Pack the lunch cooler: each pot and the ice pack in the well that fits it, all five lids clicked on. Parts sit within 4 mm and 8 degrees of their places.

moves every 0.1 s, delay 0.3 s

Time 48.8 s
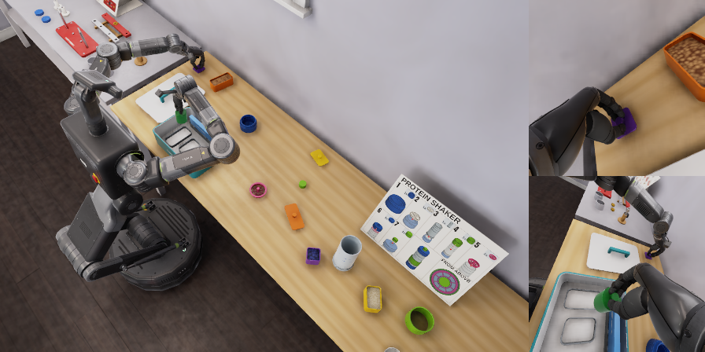C557 R411811535492599487463510593009t516533624i525556626m506559626r490543556l478542551e467776455 L415850648500600500428500431010t515467624i524443626m506442625r490460562l479460556e324794601

L519462466501506500500e507480497
L523461459500508500500r500499498l500499498
L525464455500509501500
L526467454500509501500r499499499l500499499
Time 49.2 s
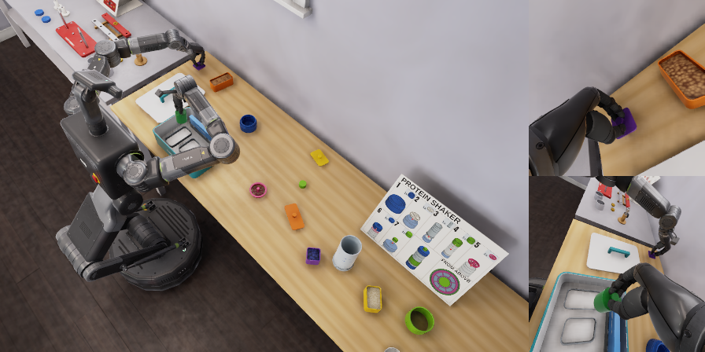C557 R411811535492599487463510593009t516533624i525556626m506559626r490543556l478542551e467776455 L418841643500600501425500433010t515467624i524443626m506442626r490460559l479460554e325790600

L523470459501507500500
L519476465500506500500
L514482474500505500500r500499499l500499499e512488494
L509489483500504500500e508493496
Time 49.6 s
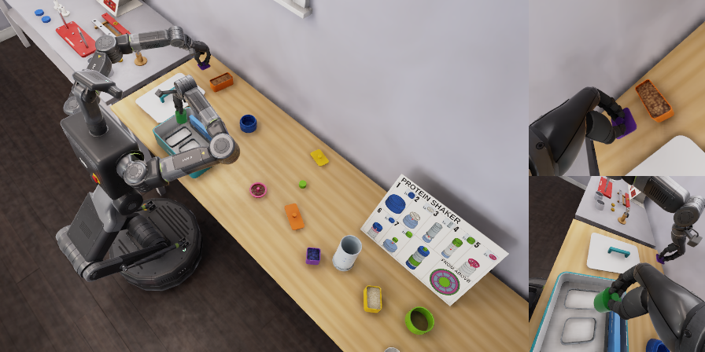C557 R411811535492599487463510593009t516533624i525556626m506559626r490543556l478542551e467776455 L428826626500600501418500442010t515467624i524443626m506442626r490459557l478459552e330783599

L504493491500502500500e507497498
L501498496e505499499
Le501498499
hold
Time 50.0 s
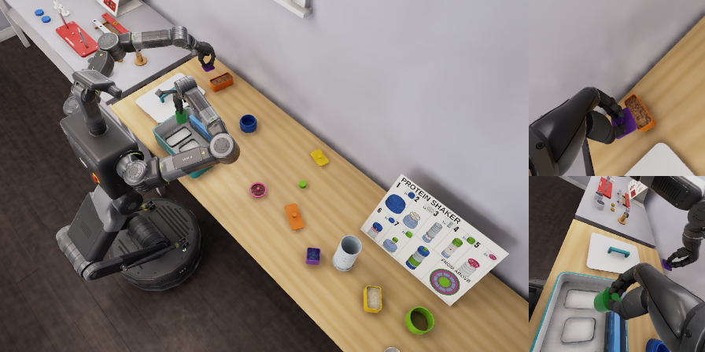C557 R411811535492599487463510593009t516533624i525556626m506559626r490543556l478542551e467776455 L434818615500600502414501449010t515467624i524443626m506442626r490458556l478458551e335779596

Rt500511496i498493497m500494497
hold
hold
L500500499
